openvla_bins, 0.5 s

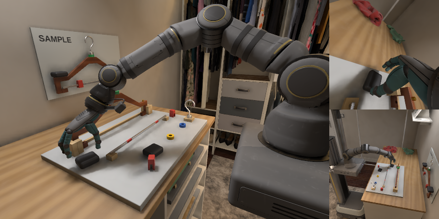R -227 111 468, 0 94 33, -84 18 -50, 61, tips 13 2 105, 18 76 106, 4 75 105. Base. Camera 1166, 0 -94 -33

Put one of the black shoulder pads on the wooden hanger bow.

127 120 125 128 197 152 174 128 130 128 128 127 128 128 128 128 128 128 128
